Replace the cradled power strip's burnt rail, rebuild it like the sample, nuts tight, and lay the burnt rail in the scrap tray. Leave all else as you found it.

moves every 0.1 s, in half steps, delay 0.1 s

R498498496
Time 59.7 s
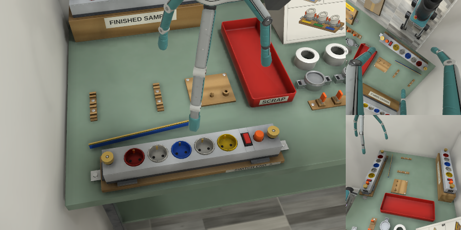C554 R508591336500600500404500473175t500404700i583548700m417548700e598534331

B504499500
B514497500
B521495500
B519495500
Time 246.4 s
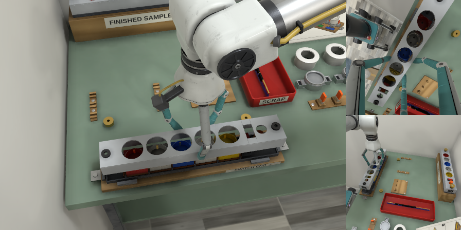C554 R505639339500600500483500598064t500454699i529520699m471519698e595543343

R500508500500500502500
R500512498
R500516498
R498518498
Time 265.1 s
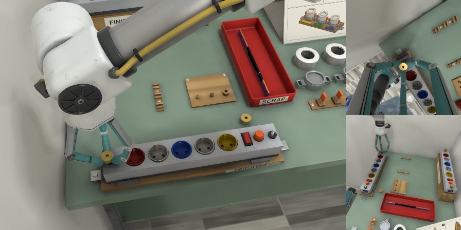C554 R462640329500600500577500564019t500484699i513508699m486508699e548535332

R500500496500492500500t500499500i501501500m499501500
R500498496500454500500t500498499i501501499m498501499
R500494496500412500500t500498500i502501500m498501500e507532522
R500494498500380500500t500497500i502501500m498501500
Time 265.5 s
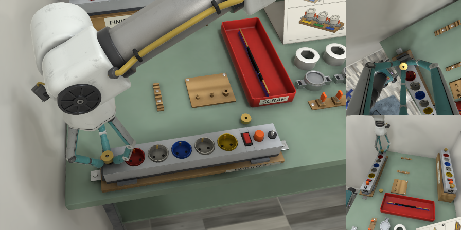C554 R462640328500600500567500574023t500482699i515509699m484509699e548536333

R500496500500366500500t500498500e511544527
R500498498500362500500t500498500i502501500m499501500
R498498498500362500500i502501500e507542522
R498498498500362500500m499501500
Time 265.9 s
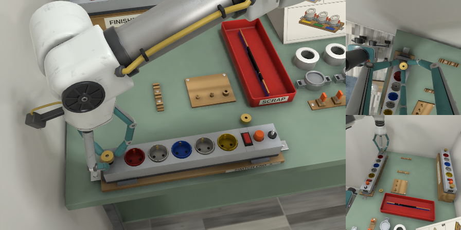C554 R462640328500600500497500600028t500480699i517510699m482510699e550543337

R498500498500362500500t500499500e507536518
R498498498500360500500
R498498496500360500500
R500500496500362500500e503536514
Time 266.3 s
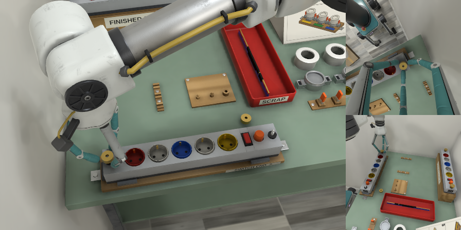C554 R462640328500600500425500566030t500479699i518511699m482510699e551549340

R498500498500362500500
R500498498500362500500
R498498498500360500500e501534510
R500498498502360500500
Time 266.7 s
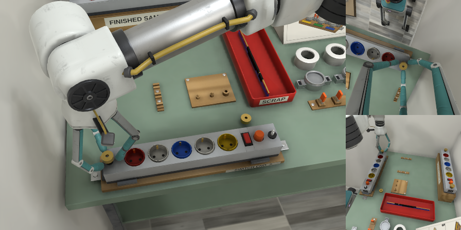C554 R462640328500600500400500491030t500478699i518511699m482510699e552555343

R498498498502362500500e500524506
R498498496502362500500
R498500496500362498500
R500500498500360498500e500526506
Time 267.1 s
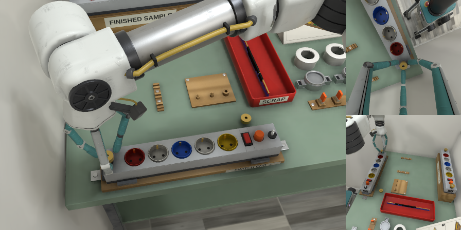C554 R462640328500600500438500421030t500478699i518511699m482510699e552560344

R498498498500360500500
R500498498500362500500
R500498496500362500500e500520504
R500498496500362500500
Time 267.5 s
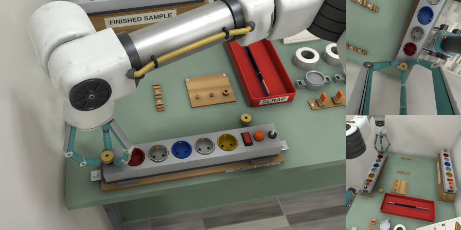C554 R462640328500600500525500403030t500478699i518511699m482510699e552565345

R500500498500360500500
R498500498500360500500e498518502
R498498498500360500500
R498498496502362500500
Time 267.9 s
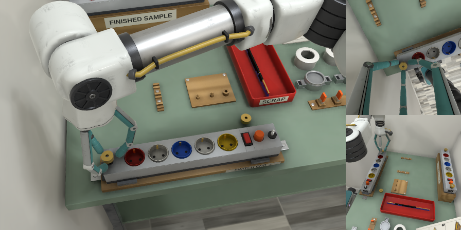C554 R462640329500600500582500443030t500478699i518511699m482510699e552567346

R498498496502370500500e500516502
R500498498500406500500
R500498498
R500498498500482500500
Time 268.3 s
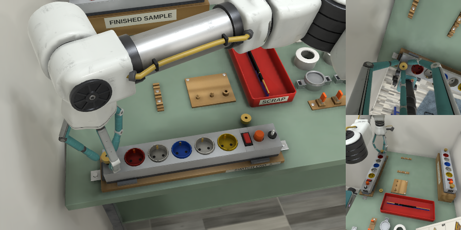C554 R462640328500600500600500508030t500478699i518511699m482510699e552569346

hold
hold
hold
R498500498500498500500t500504500i496497500m504498500
Rt500510500i491495500m509495500
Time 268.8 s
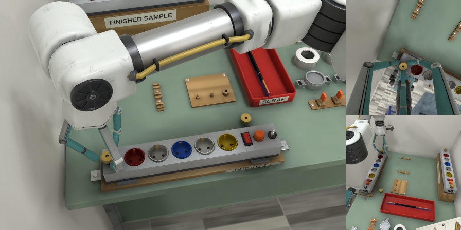C554 R462640329500600500599500512028t500479699i518510699m482510699e552570346

Rt500502500i496498499m503498500
R500498496500508500500t500505498i492495497m508496497
R500498496500548500500t500509496i488493494m513493494
R498498498500590500500i488493495m512493495e498490498
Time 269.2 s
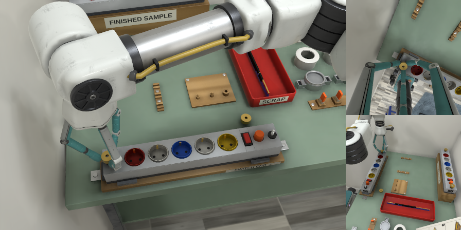C554 R462640328500600500600500510020t500483698i514507699m486508699e552570346

R498498498500622500500t500505499i492497498m506495498
R498496498500634500500
R500498498500638500500e502482498
R500498498500638500500i491497497
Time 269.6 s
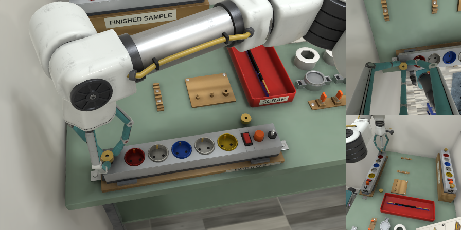C554 R462640328500600500583500444019t500484699i514507699m487509699e552568346

R500498496502638500500
R498498496500638500500e498482496
R498498498500638500500
R498498498500640500500e496476494
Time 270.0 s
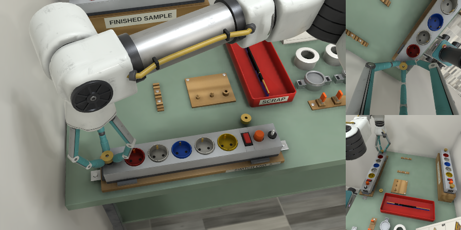C554 R462640328500600500507500400019t500484699i514507699m487508699e552564345

R498498498500640500500
R498498498500640500500i491498497m506494497
R500498498500638500500e498478494
R498498496500638500500
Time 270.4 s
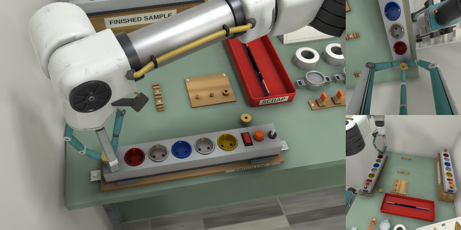C554 R462640329500600500440500420019t500484699i514507699m486508699e552561344

R498498498500638500500e498472492
R498498498500640500500
R500498498500640500500
R500498498500640500500e502472492
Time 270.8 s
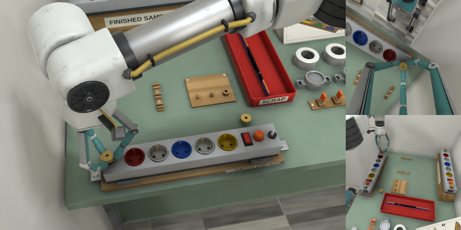C554 R462640328500600500401500489019t500483699i513507699m486507698e552556343

R500498498500638500500
R500498498500638500500
R500498498500640500500e495466486
R500498498502640500500
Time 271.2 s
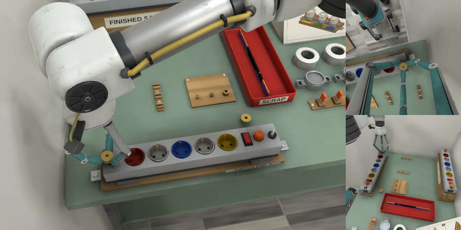C554 R462640328500600500431500572019t500484699i513508699m486508698e551550341

R498498498502640500500
R498498496502638500500e493466482
R500498498500638502500
R500498498500638502500e495458478
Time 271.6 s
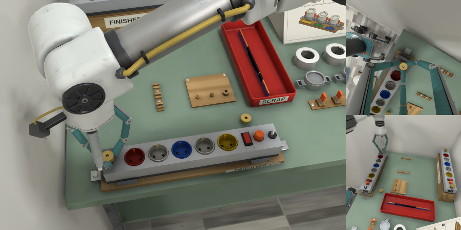C554 R462640328500600500495500600019t500484699i513508699m486508698e550545338

R500498498500640500500i493497498
R500498498500632500500
R498498496500594500500
R500498498500550500500
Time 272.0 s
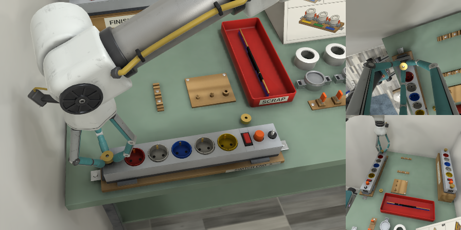C554 R462640329500600500567500574019t500484699i513508699m486508698e549538335

hold
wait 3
Rt500503499i496498499m503497499
R498498496502498500500t500501500i499500500m500500501
Rt500499500i501501500m499501500
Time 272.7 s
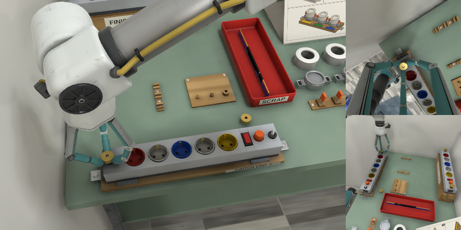C554 R462640329500600500577500564020t500483699i514508699m486508698e548537334

R498498496500494500500t500498500i501501500m499501500
R500498498500456500500t500497500i502501500m498501499e502512508
R500498498500412500500
R500498498500380500500i502501500
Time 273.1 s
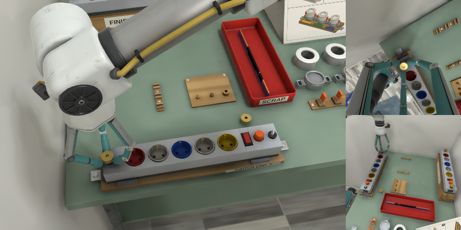C554 R462640328500600500567500574025t500481699i516509699m484509698e549538334

R498498498500368500500t500499500i502501500m499501501e507548528
R498498498500364500500t500498500i502501500m498501501
R498498498500362500500e503542522
R500500496500360500500
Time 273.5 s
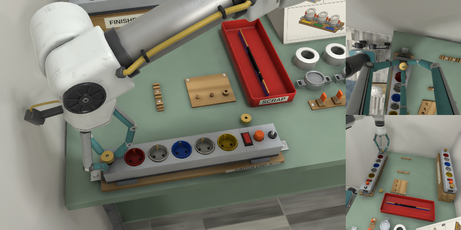C554 R462640329500600500507500600029t500479699i518510699m482510699e550544338

R500500498500360500500
R500498498502360500500e503534514
R498498498502362500500
R498498498502362498500
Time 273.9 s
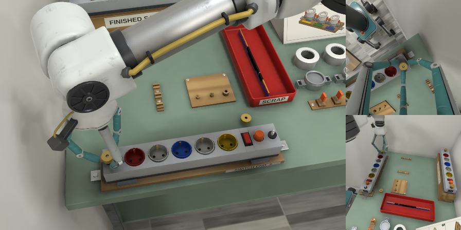C554 R462640329500600500425500566030t500478699i518510699m482510699e552551341

R498498496500362498500e501538512
R500498498500362498500
R500498498500360500500e505530510
R500500498500360500500
